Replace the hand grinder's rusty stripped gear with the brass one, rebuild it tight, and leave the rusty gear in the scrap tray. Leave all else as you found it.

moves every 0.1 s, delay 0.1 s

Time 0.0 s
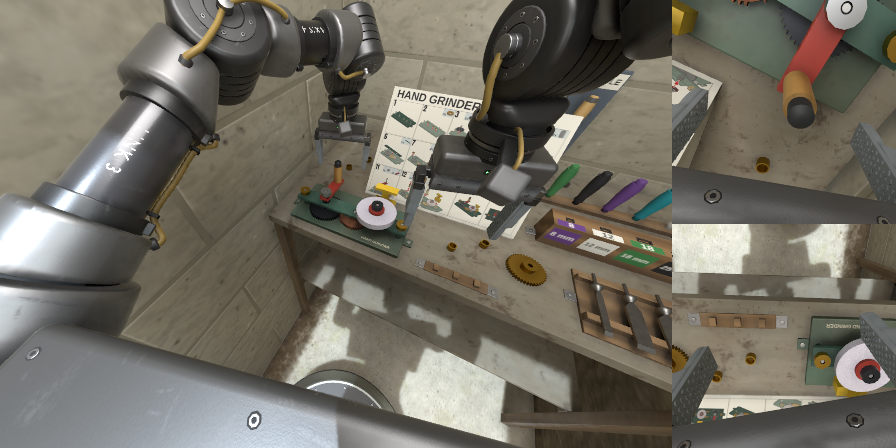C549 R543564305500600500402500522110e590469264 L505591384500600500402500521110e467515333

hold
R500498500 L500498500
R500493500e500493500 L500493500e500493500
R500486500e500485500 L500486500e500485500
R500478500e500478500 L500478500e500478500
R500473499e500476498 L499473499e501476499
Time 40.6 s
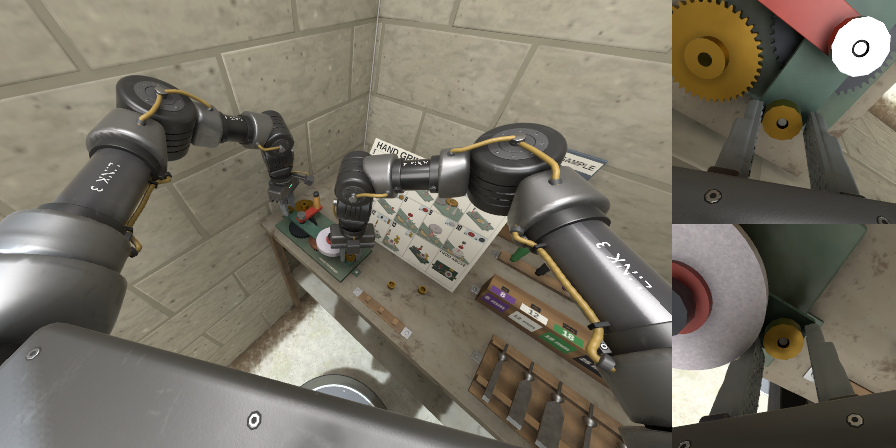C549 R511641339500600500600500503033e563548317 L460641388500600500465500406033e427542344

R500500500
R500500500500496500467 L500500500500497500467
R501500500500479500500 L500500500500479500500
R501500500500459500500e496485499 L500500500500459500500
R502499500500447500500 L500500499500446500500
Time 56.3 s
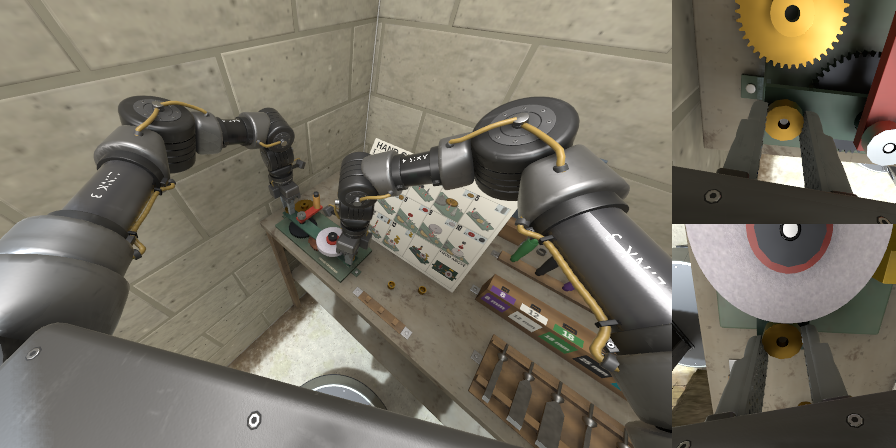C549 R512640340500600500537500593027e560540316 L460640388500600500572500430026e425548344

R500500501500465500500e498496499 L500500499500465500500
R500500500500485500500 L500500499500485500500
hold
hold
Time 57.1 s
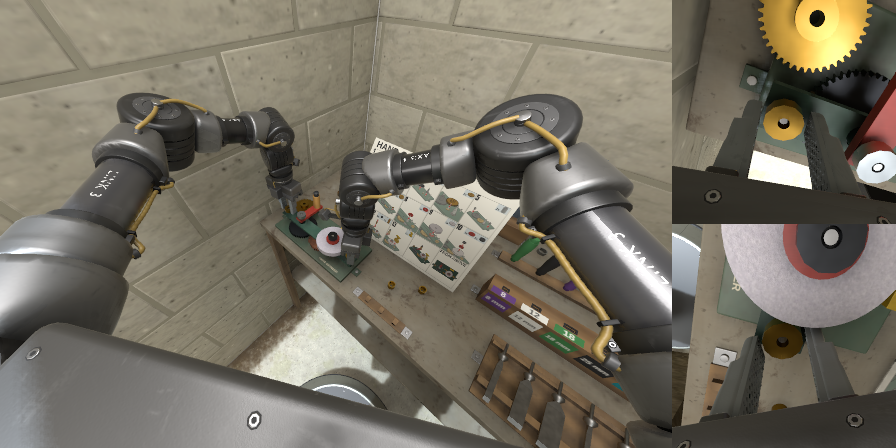C549 R512640340500600500532500595033e560539316 L460640388500600500576500435033e425547344

R499500498500556500500 L500499500500557500500
R499500499500557500500 L500500500500557500500
R499500499500556500500 L501500500500556499500e501494500
R498500499500553500500e499504500 L500500500500553499500
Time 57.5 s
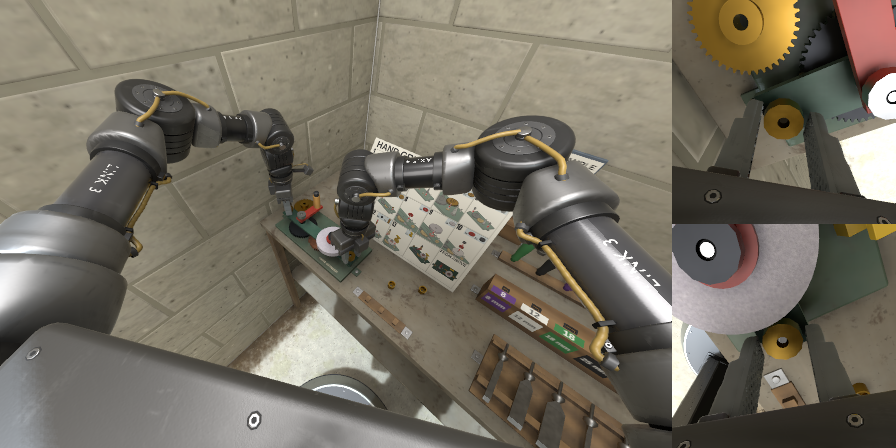C549 R512640339500600500589500546033e563545317 L460640388500600500508500400033e426543344

R499500500500537499500 L500499500500537500500e499500500
R499500500500515499467 L500500500500515500467
R501499500500484500500 L500499500500484500500
R502500500500459500500 L500500500500459500500
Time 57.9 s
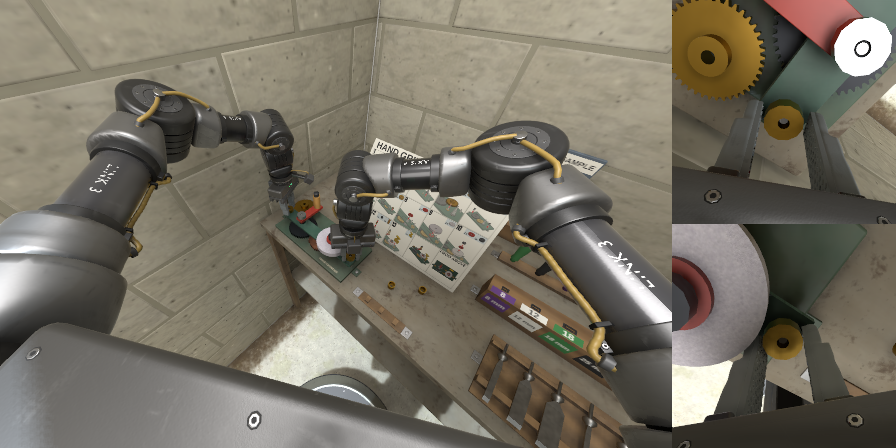C549 R512640339500600500600500507028e563547317 L460640388500600500468500405029e426543344

R502500500500446500500 L500500499500446500500
R502500501500443500500 L500500499500442500500
R502500501500442500500 L500500500500442500500
R502500502500442500500e493482497 L500500500500442500500e500508501
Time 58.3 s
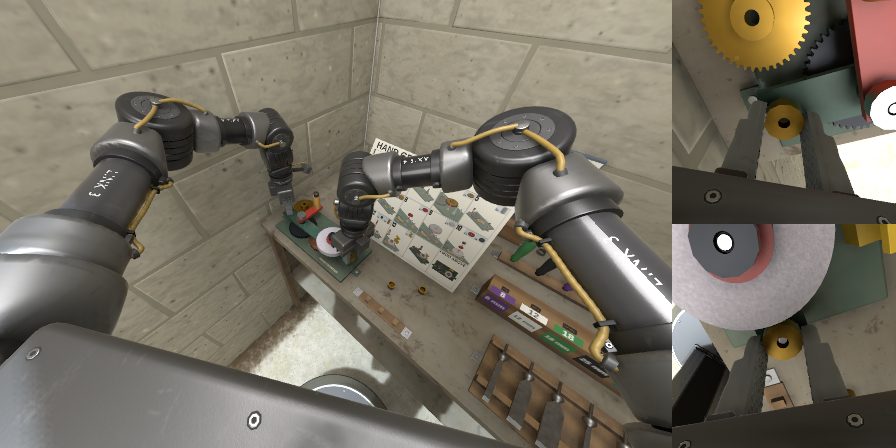C549 R512640339500600500571500571028e562543317 L460640388500600500539500408027e425547344

R502500502500442500500 L500500500500442500500
R501500502500446500500e496493499 L500500500500446500500e501498499
R501498501500465500500 L500498500500465500500
R501496501500485500500 L500496500500485500500
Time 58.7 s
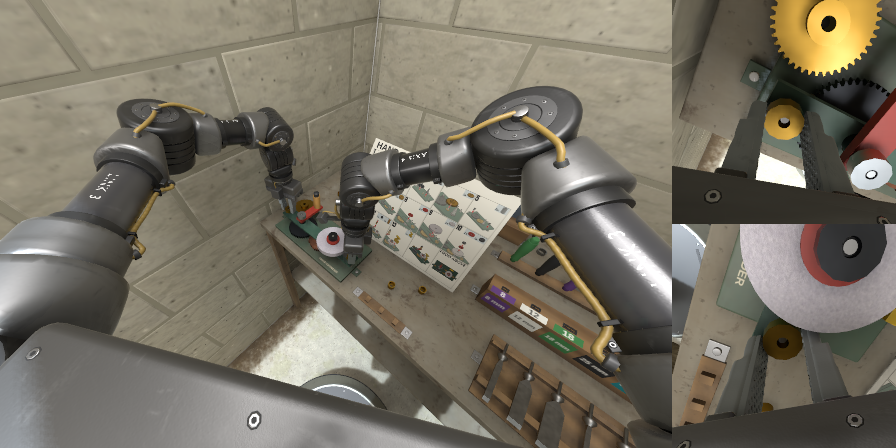C549 R513640340500600500503500600028e559537316 L460640388500600500591500459027e424549344

R501496500500497500500 L500496500
hold
hold
hold
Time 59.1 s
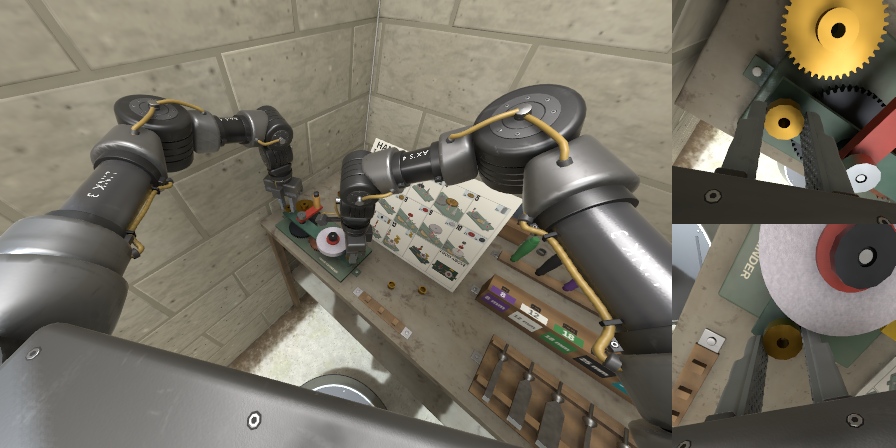C549 R513639340500600500497500600028e559536316 L460639388500600500593500464027e424548344

R501497500 L501497500
R501493500 L501494500
R500488500500499500500 L500489499
R500486499500497500500 L499486498500501500500
R496489494500488500500 L495488495500504500500
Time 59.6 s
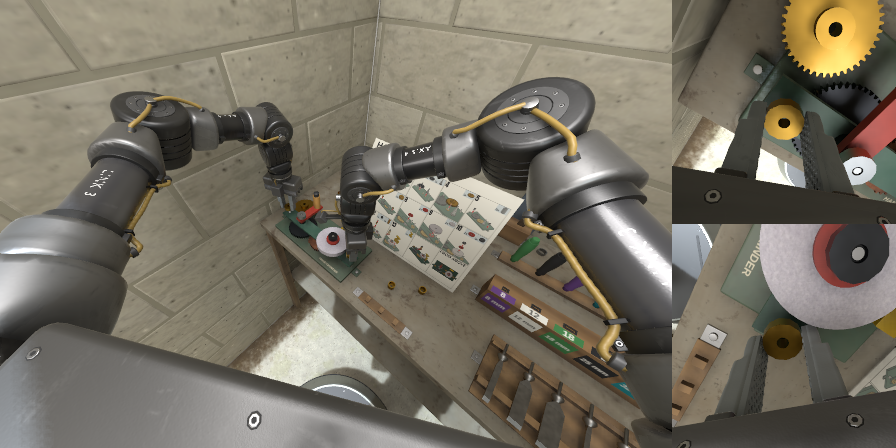C549 R513636340500600500496500600028e560535315 L460637388500600500593500464027e424547344

R493494489500477500500 L491494491500507500500
R489500485500467500500 L486500487500510500500
R488504484500463500500e493502500 L484504485499511500500
R489509485500465500500e493508501 L485510486499510500500
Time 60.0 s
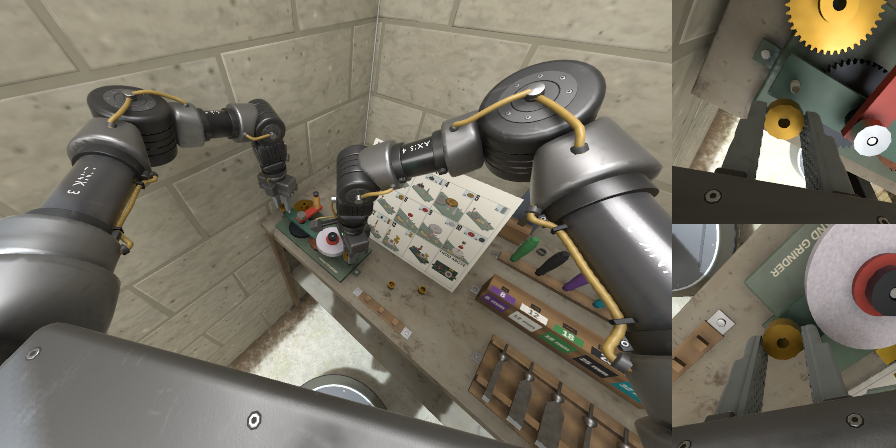C549 R510635336500600500463500593028e558531315 L456635384500600500589500455027e418544343

R492515487499471500500e494515502 L489516489500509500500
R496525492499482500500e497526504 L494524493500506500500
R498530496500492500500 L497530497
R500528499 L499528499
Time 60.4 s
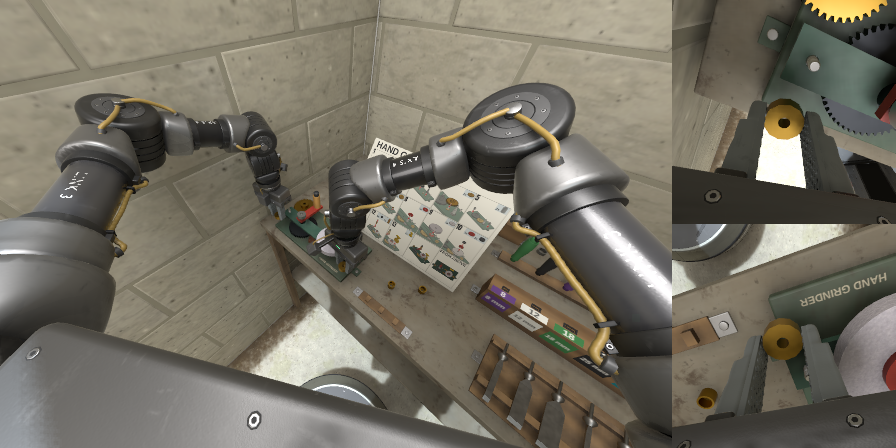C549 R507642332500600499434500575028e556536316 L452642381500600500584500445027e413547342

R500520500 L501521500
R500512500 L500511500
R499506499e501510501 L500506499
hold
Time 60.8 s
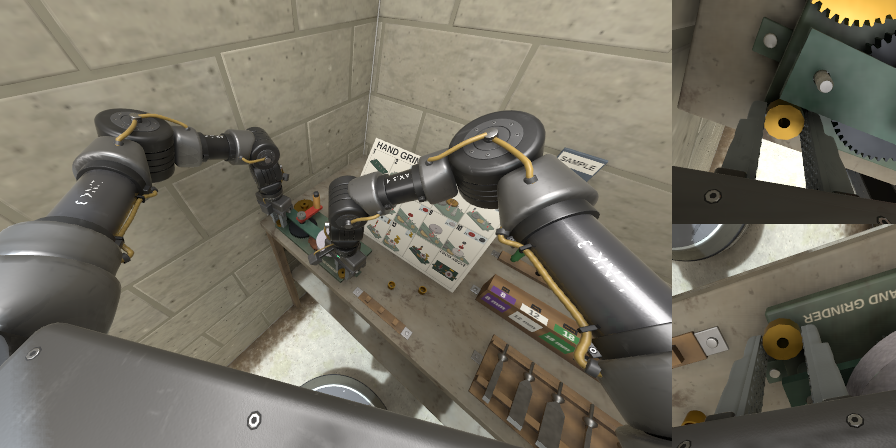C549 R507649332500600500433500575028e555544316 L452650380500600500584500445027e414552342

R501501500500500500510 L500501500500500500510
R501500501500500500508 L501500500500500500509
R500500500
hold
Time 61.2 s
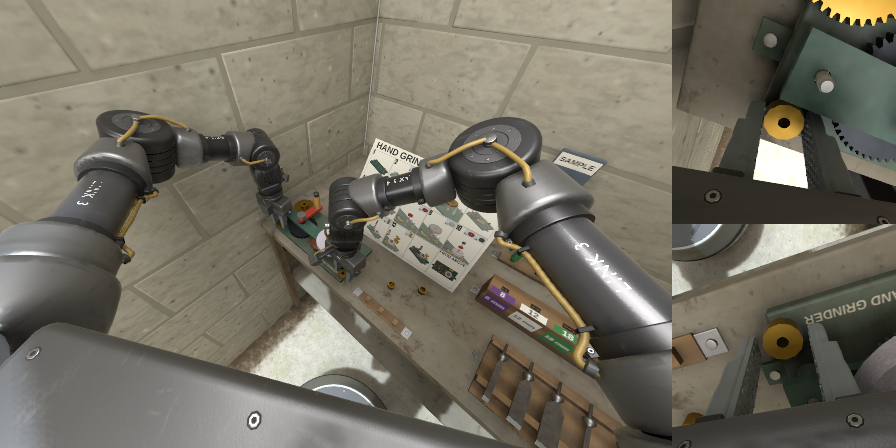C549 R507650332500600500434500575037e555546316 L452650381500600500584500446036e414553342

hold
hold
R500494499 L500494500
R500487500 L500486500
R501474500 L500473500500501500500
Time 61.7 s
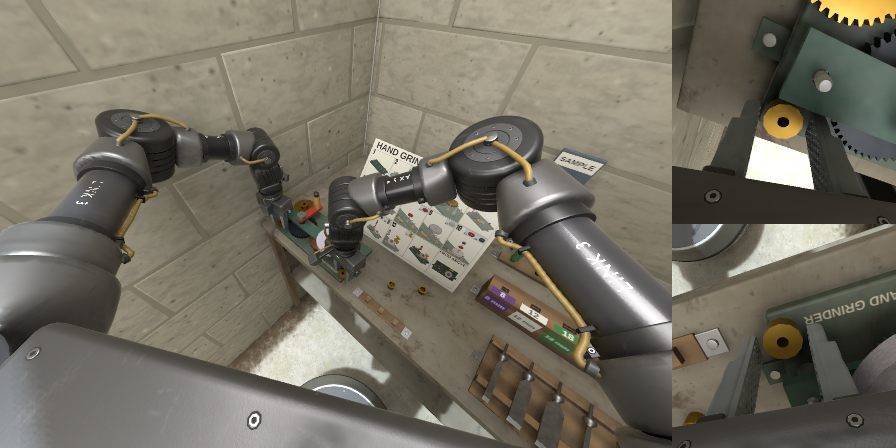C549 R507649331500600500433500575036e555545316 L452649380500600500584500445036e414553342

R501465500500502500520 L500465500500503500520
R501464501500509500500 L502464501500510500500
R502471503500517500500 L504471502500519500500
R504483505500526500500 L506483504500532500500
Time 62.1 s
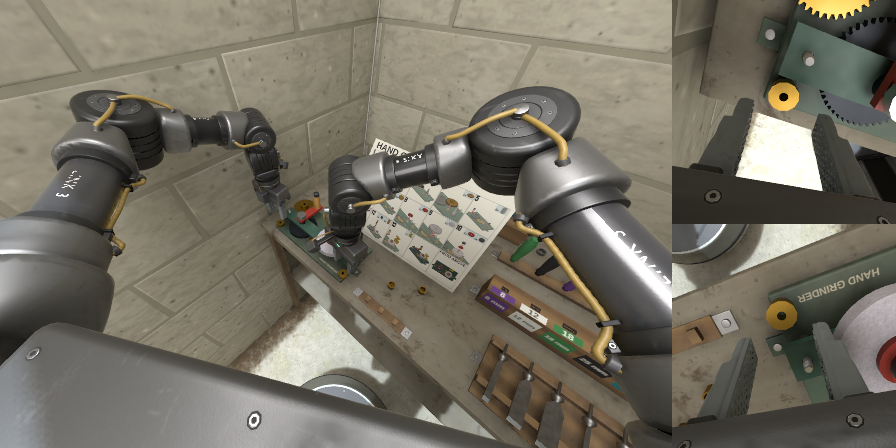C549 R507636332500600500439500580051e558537316 L453636381500600500579500438053e412545341

R505492508500534500500 L507492506500541501500
R505498508500539500500 L508498507500546501500e515487502
R505499508500541500500 L509498507500547500500
R505500507500540500500 L509498507500547500500
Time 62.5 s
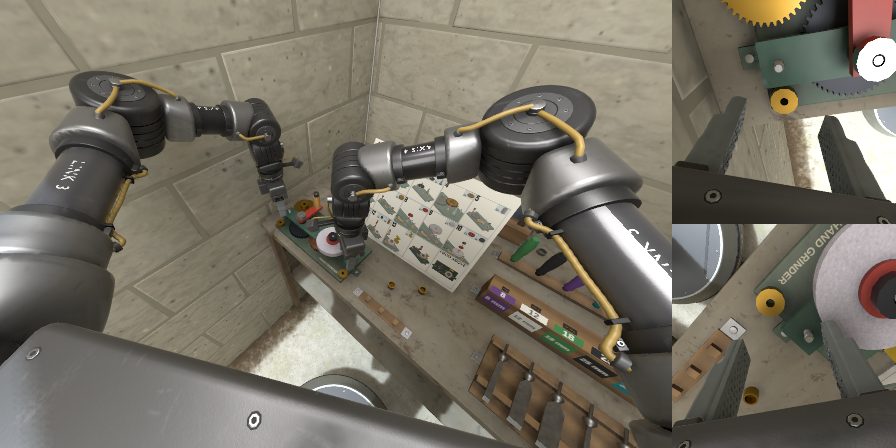C549 R509633335500600500482500598056e560536316 L455633383500600500534500406056e416539342

R505499507500540500500 L509498506500548500500
R505499508500540500500 L508499507500548500500e512498502
R505500508500540500500e501500500 L508500507500548500500e511500502
R504503507500537500500e499499500 L507504506500543500500e512501502
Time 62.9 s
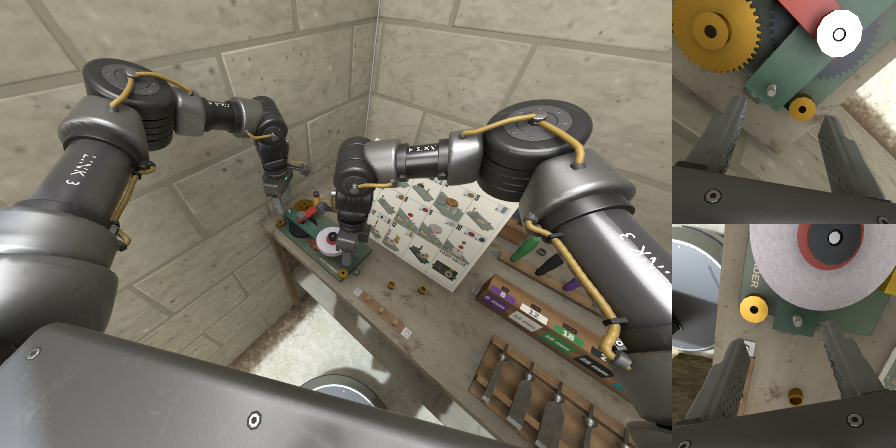C549 R511632338500600500536500593056e563540317 L459632386500600500470500405056e422536343

R503508506500531499500 L506509504500537500500e512501502
R503519503500519499500 L504518502500523500500e508507502
R502527502500509500500 L503526501500511500500
R501527500 L500527501500503500500
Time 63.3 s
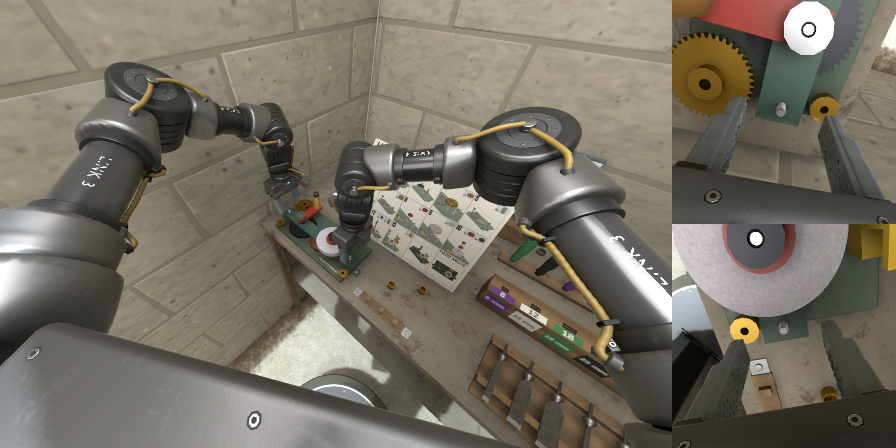C549 R512637340501600500567500574056e562543317 L461637387500600500433500426056e427538344

R500521501 L500522501
R499514500 L500514500
R499509499501500500460 L500508499500500500460
R500503499501500500460 L500503499500500500460
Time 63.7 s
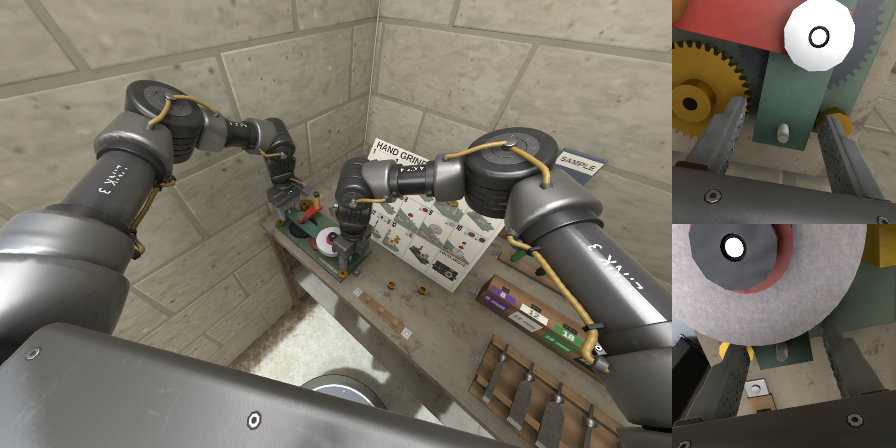C549 R512645340500600500568500573056e562549317 L461645387500600500432500427056e429544344

R501501499500500500460 L501502499500500500460
R501500500500500500460 L500501500500500500460
R500500500500500500490 L500501500500500500490
R500500500500500500490 L500501500500500500490
R500500500500500500490 L500501500500500500490
hold
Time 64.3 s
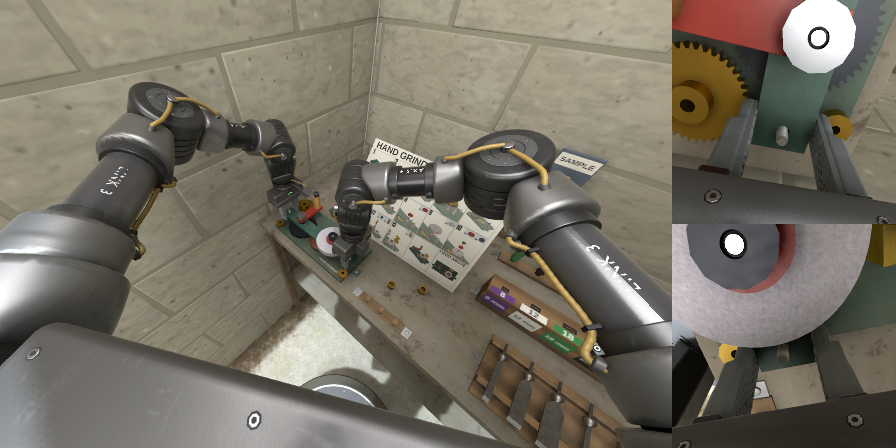C549 R512646340500600500568500573040e562550317 L461646388500600500432500427040e429544344

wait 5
R500500501
hold
hold
hold
R500498501 L500498500
R500495501 L500496500
R500490500 L500490500
R500485500 L501485499
R500482500 L501481499501500499500
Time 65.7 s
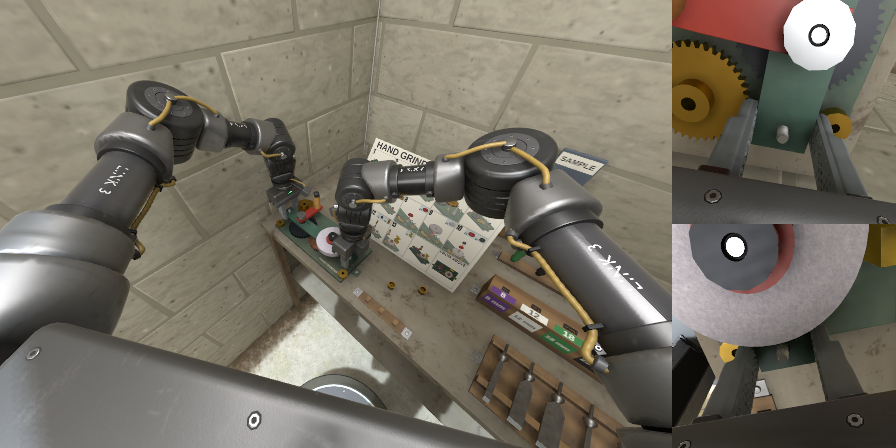C549 R512645340500600500568500573040e562549317 L461645387500600500432500427040e429543344

R500480500 L501480499
R500475500 L501475500
R501471499 L502470499
R504470495e507474497 L506465495
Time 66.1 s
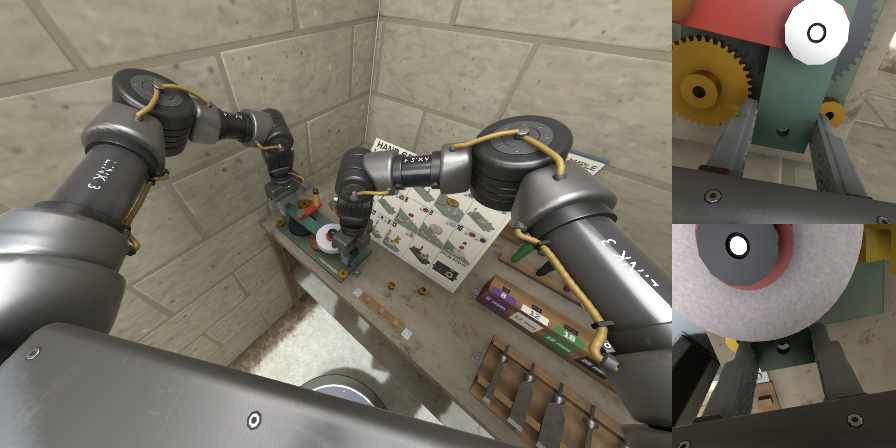C549 R512638339501600499568500573040e563544316 L461639387500600499432500427040e427539343

R510470489e513470496 L511468489
R522478479e525476496 L523478478
R531486470e536485496 L532487469
R539494463e544493495 L540493463
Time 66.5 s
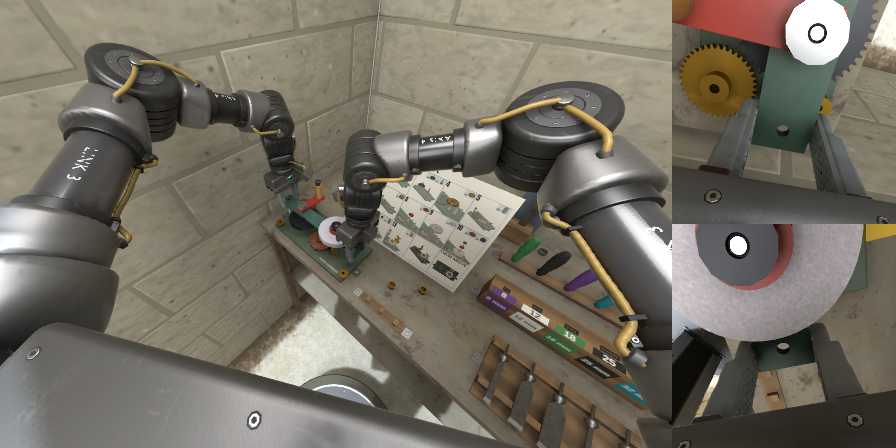C549 R516628336500600500568499573040e568535315 L465628384500600500432500427040e427532341

R541495461e545496493 L543494461
R542496460e544497491 L543495460
R540496460e541495489 L541495460
R539497461e539496488 L540495461
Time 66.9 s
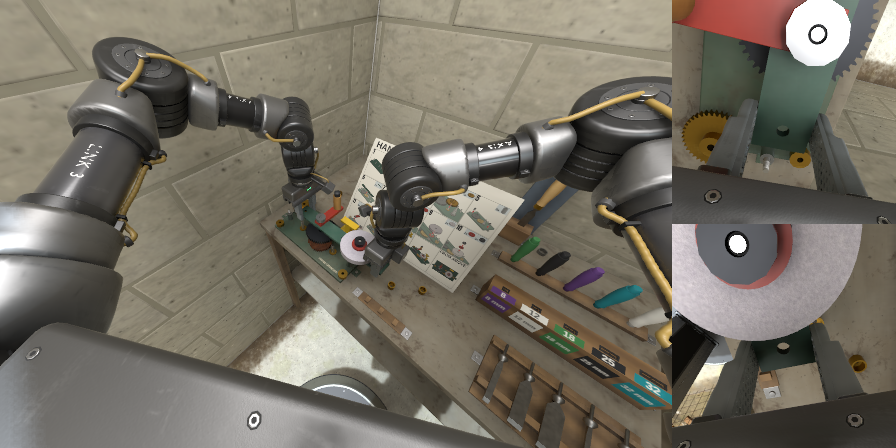C549 R531628322500600501568499573040e586533312 L480628369500600500432500427040e432530342

R538497461e537498487 L539496462
R532498467e531498488 L534497467
R525500475e522499490 L526499475
R515503484e513503494 L516501484
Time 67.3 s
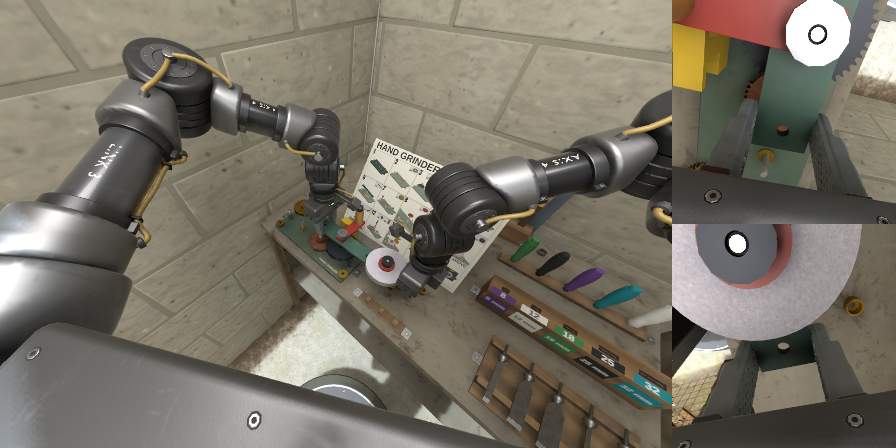C549 R546628308500600501568499573040e601533308 L495628355500600500432500427040e442531342

R507505491e507506498 L508503491
R501507495e501508501 L503506495
R500508498e498508502 L501507498
R499509499e497509502 L501507499
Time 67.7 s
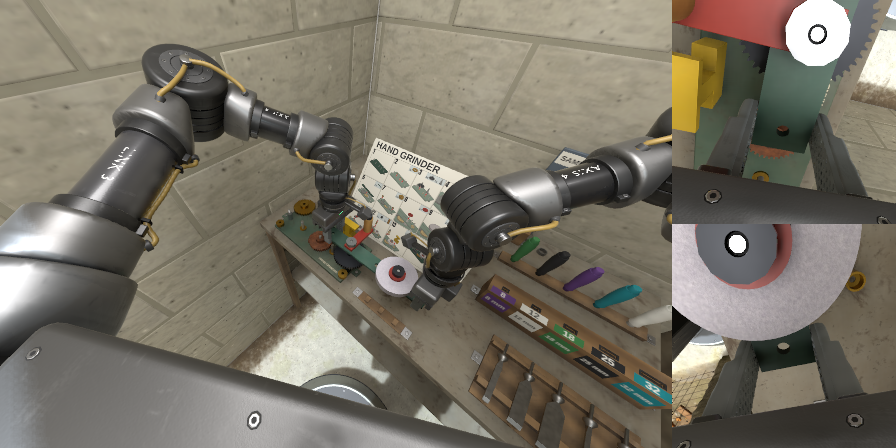C549 R551631303500600501568500573040e605535306 L500631351500600500432500427040e446533342

R499508499e497508502 L501506499
R499506499e496506502 L500504499
R499502499e499503501 L500500499
R499500499e497500501 L500498499
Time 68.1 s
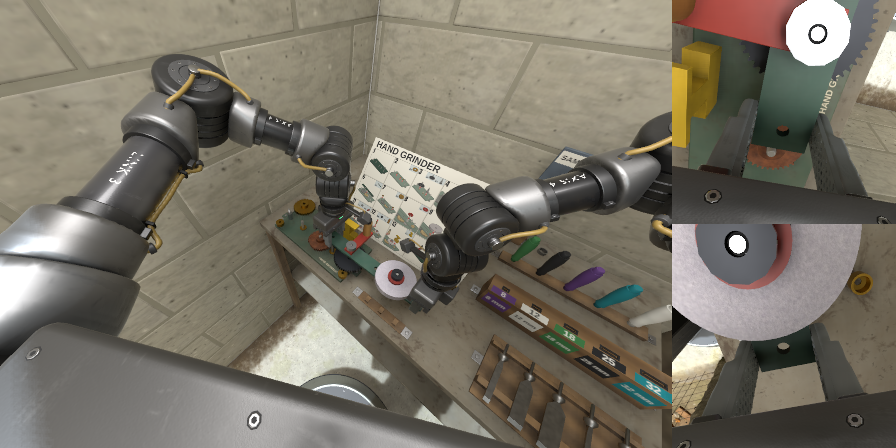C549 R551635303500600500568500573040e605538307 L500635351500600500432500427040e446535343

Re499500500
hold
R499498499
hold
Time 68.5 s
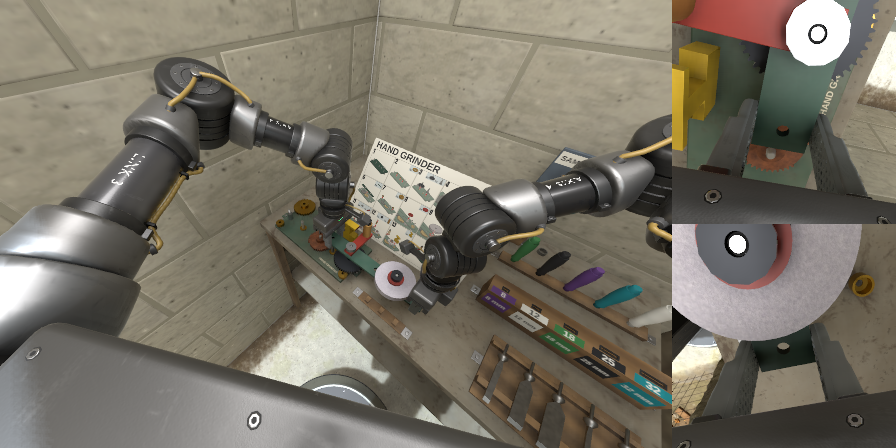C549 R551635303500600501568500573040e605539307 L500635351500600500432500427040e447536343

hold
R499499499 L501497499
R499501499 L501499499
R499505498 L501503499
R499508498 L501506499
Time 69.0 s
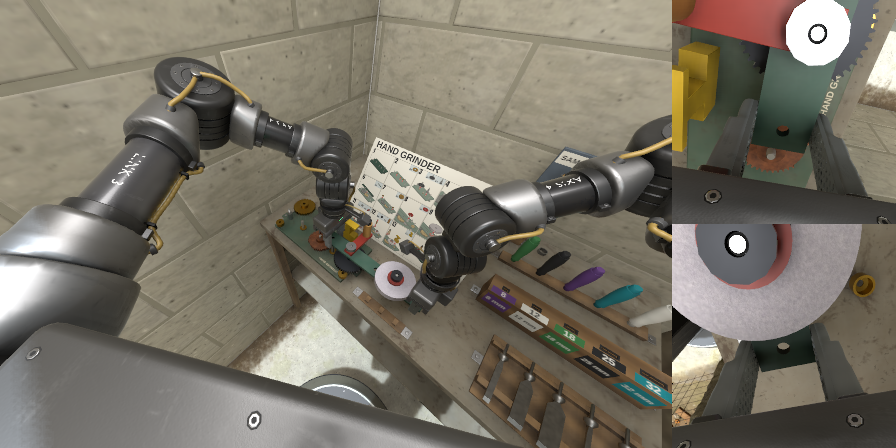C549 R551636303500600501568500573040e605540307 L500636351500600500432500427040e447536343

R499510497e496508503 L501509498e498505501
R499509498e496507503 L500509498e499510501
R499508499e497506502 L500507499e500509501
R499506499e497506502 L500506499e500507500
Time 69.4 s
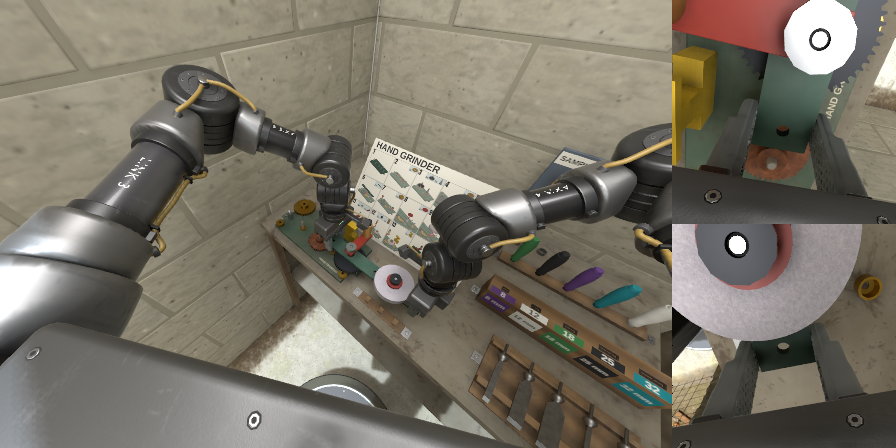C549 R551640303500600501569499573040e604543308 L500640351500600501431501427040e447539343

R499503499e498504501 L500503499e500504500
R500501498e498502501 L500501498e498504500
Re498500501 Le499501500
L500503499500500499512e500500500
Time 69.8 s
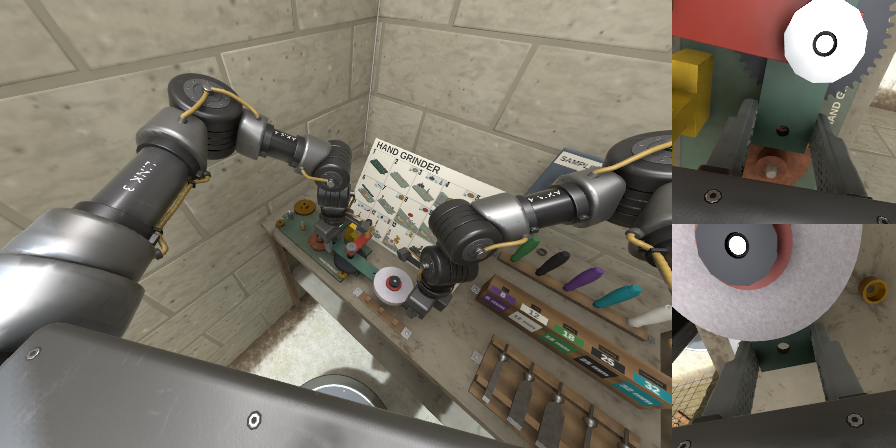C549 R551643303500600501569499573040e604546308 L500642351500600501431500427040e448541344

R499498499
R499498499499499500500
R499497499
hold
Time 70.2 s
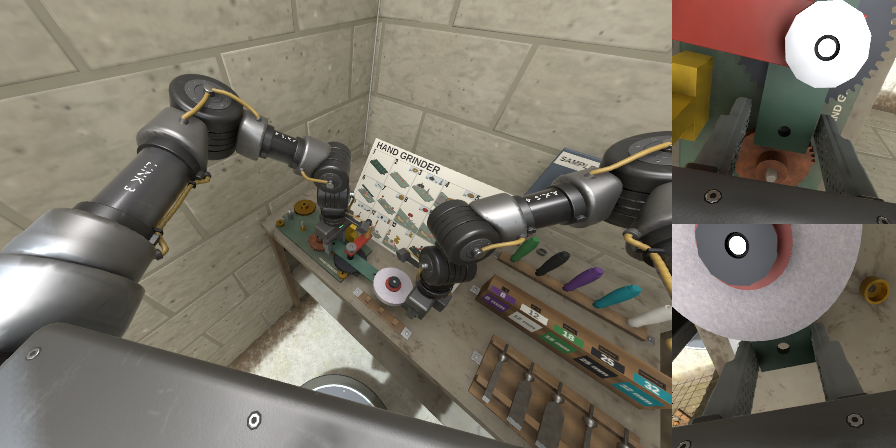C549 R551643303500600500569500573040e604546308 L500643351501600501431501427052e448541344

L499500499
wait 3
L499495500
L497489501499500500500
L495482503499498500500
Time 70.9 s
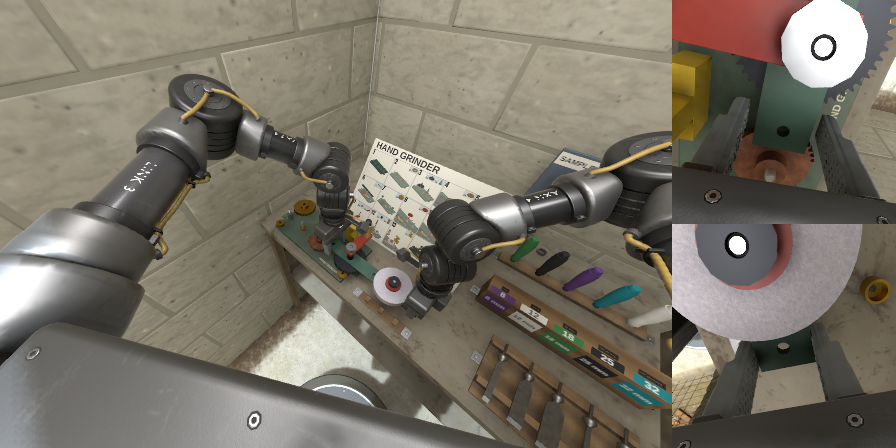C549 R551643303500600500569500573040e604546308 L500643351501600501431501427052e447541344

L493479505499496501540
L491483508500491501540
L489490510500487500540
L488496511500484500537
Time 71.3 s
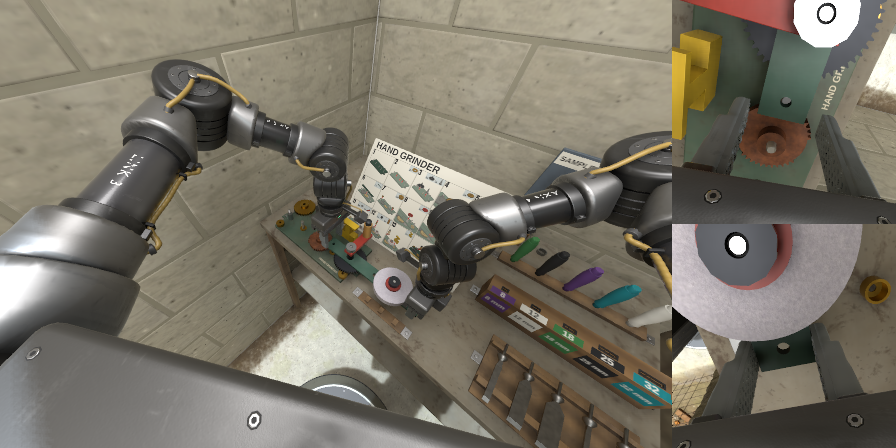C549 R551643303500600500569500573040e604546309 L498636353500600500436500423057e445536344

L488497511500483500500
L489498510500484500500
L490498509500485500500
L492498507500489500500
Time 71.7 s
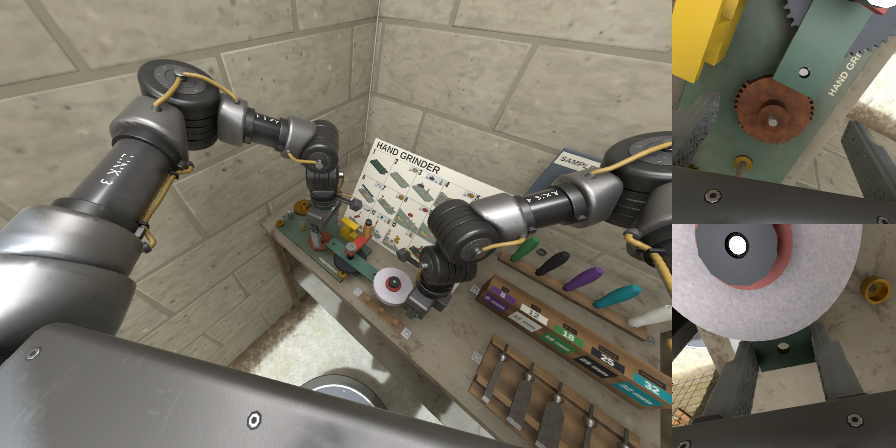C549 R551643303500600500569500573040e604546308 L493634358500600500454500411094e440537344

L494499505500493500500
hold
hold
hold
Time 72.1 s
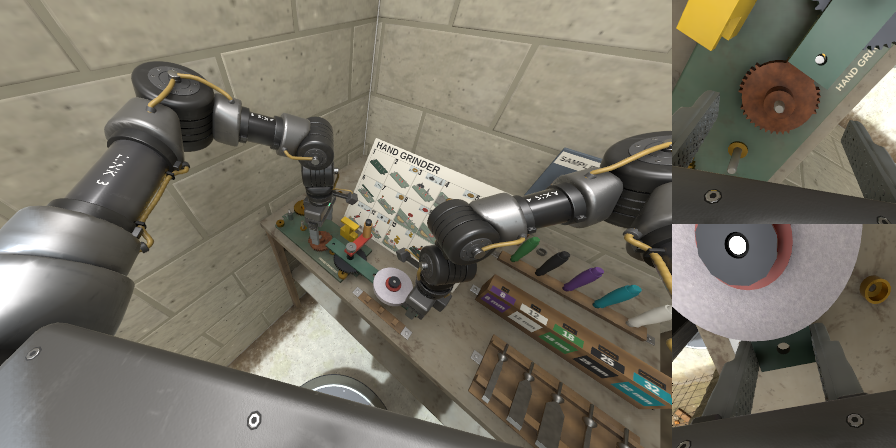C549 R551643303500600500569500573040e604546308 L491634360500600499465500406094e438537344

L499503500
L498509501
L496518502501499500500
L495525502
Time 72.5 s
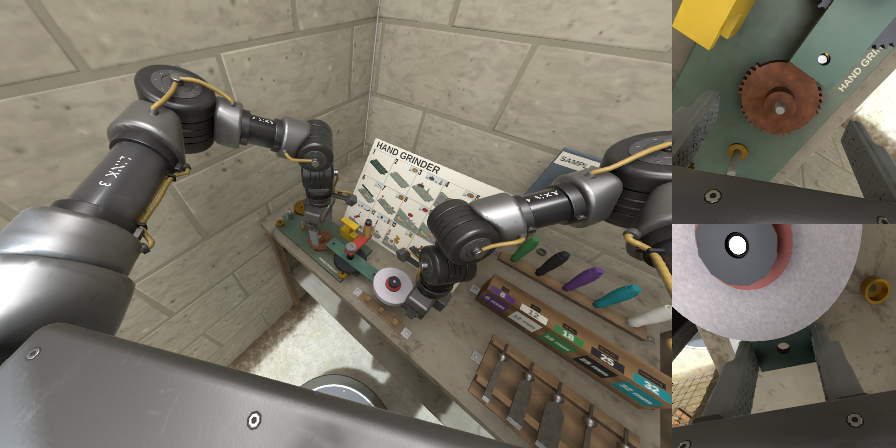C549 R551643303500600500569500573040e604546309 L490636360500600500464500407094e438538344

L495527502
L495525502
L497519501
L499514500
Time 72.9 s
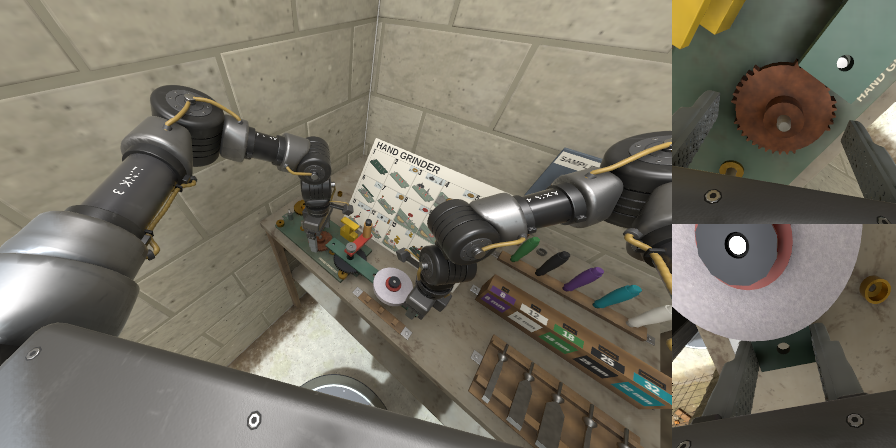C549 R551643303500600500569500573040e604546308 L488647361500600500465500406094e438545345

L500508499
L500505499
hold
hold
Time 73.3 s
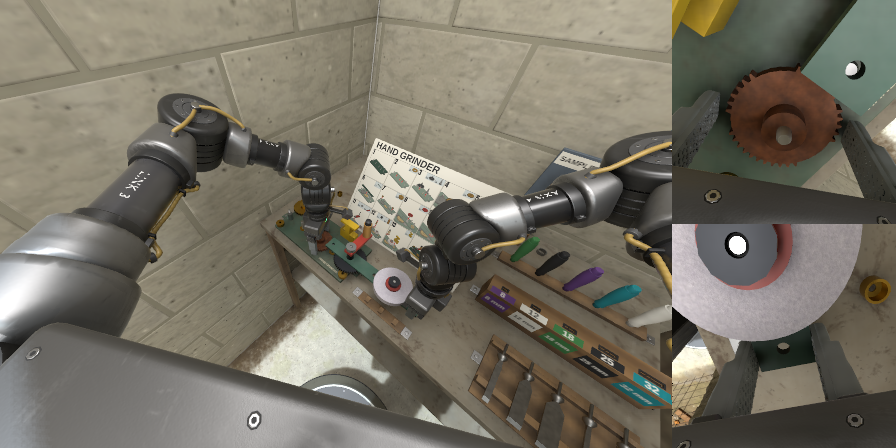C549 R551643303500600500569500573040e604546309 L488650361500600500465500406094e438548345

hold
L500499500500500500460
L500499500500500500460
L500500499500500500460
L500500499500500500460
L500500499500500500460
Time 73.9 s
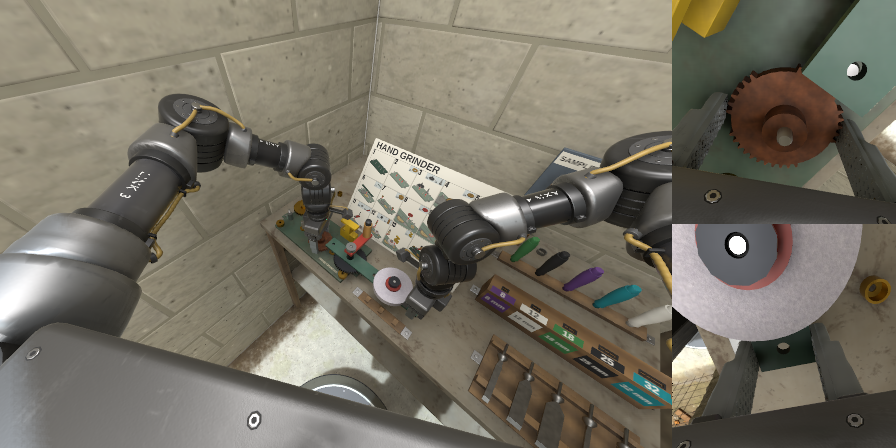C549 R551643303500600500569500573040e604546309 L488650361500600500465500406078e439549345

L500500499500500500490
L500500499500500500490
L500500499500500500490
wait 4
L499498499
L499495499
L500490500
L500485500
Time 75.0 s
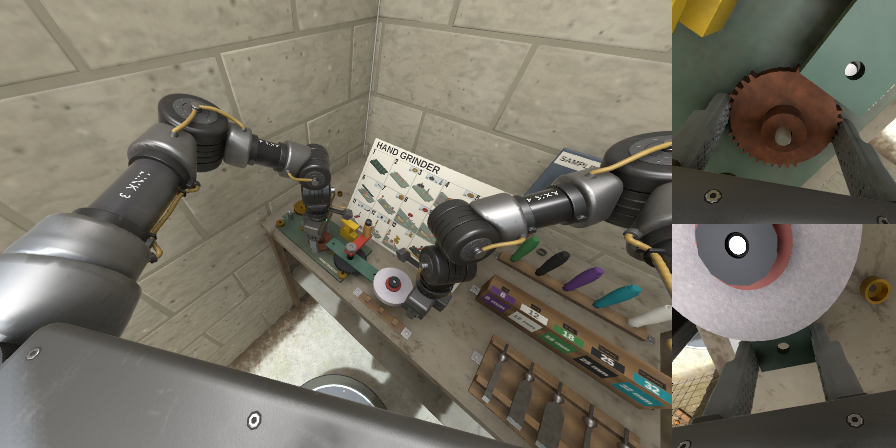C549 R551643303500600500569500573040e604546308 L488650361500600500465500406078e438548345

L500483500
L499482499
L500486499500501500500
L500490500
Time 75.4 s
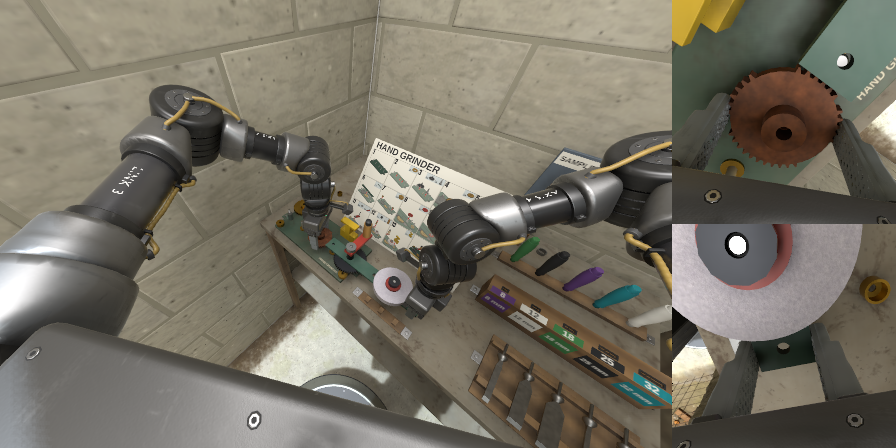C549 R551643303500600500569500573040e604546308 L488644361500600500465500406078e438545345

hold
hold
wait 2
L500498500
L501498502
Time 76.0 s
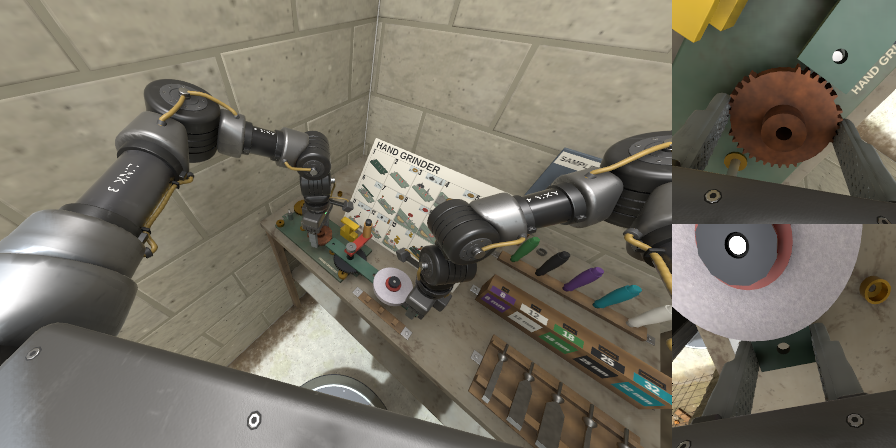C549 R551643303500600500569500573040e604546308 L488642361500600500464500407078e437543344

L501498503
L502498506
L503498508
L504498511
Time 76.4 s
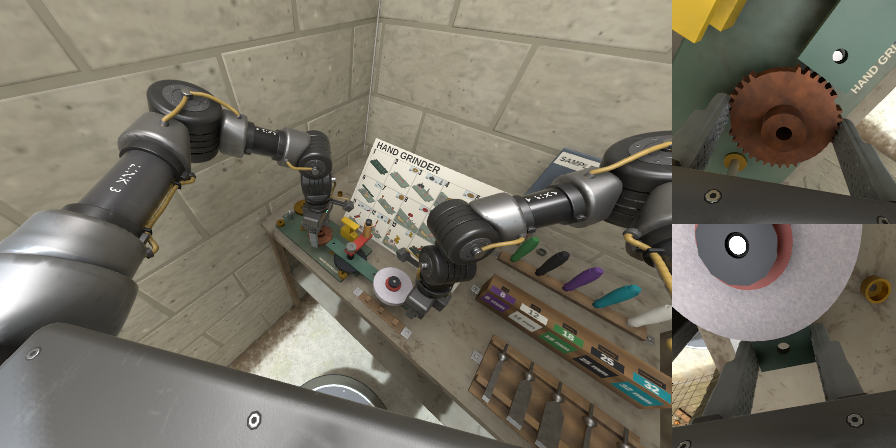C549 R551643303500600500569500573040e604546309 L489642362499600498464498407078e438543345

L505498513
L506498516
L506498518
L507497520
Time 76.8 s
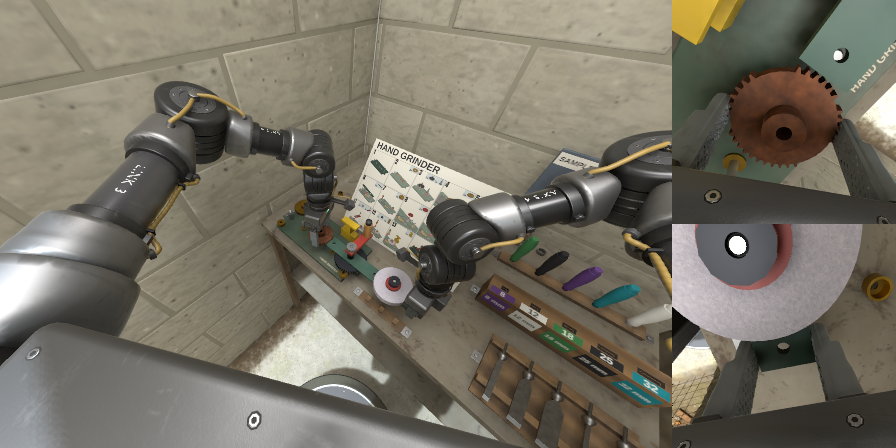C549 R551643304501600500569499572040e604546310 L489643363498600495464495407078e441544346

R501499502 L509498522
L509498523
L510499524
hold
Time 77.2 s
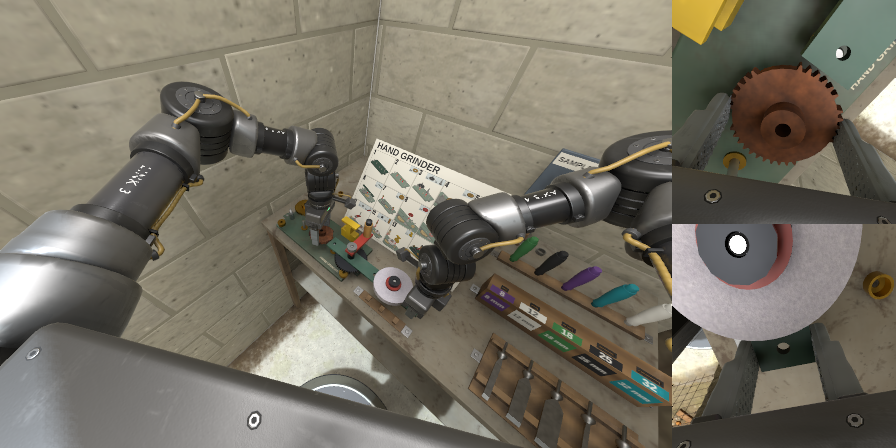C549 R551643304501600500570499572040e604546311 L490642364497600493464493407078e444544347

hold
L510507522508499496460
L511508522508499496460
L511508522508499496460
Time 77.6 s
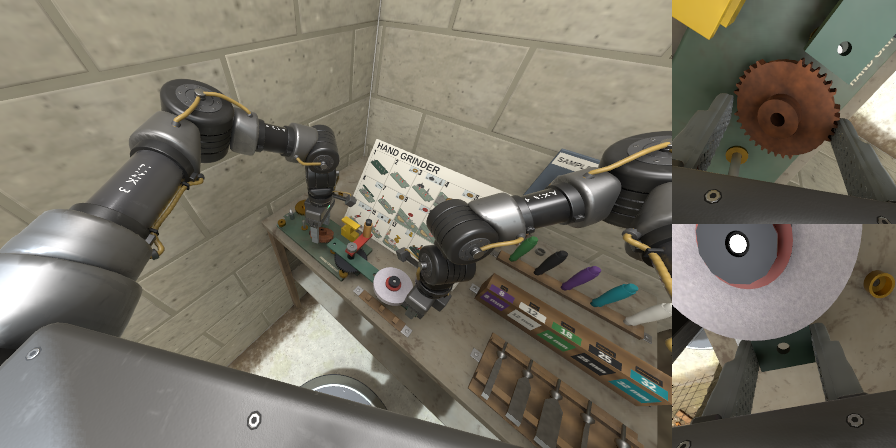C549 R551643304501600500569499572040e605546311 L489641365496600493464492407076e444543347

L511508523509499495460
R502501506499500500500 L503504507499500500460
R503501506 L504505508499500500460
L505506511502500500460
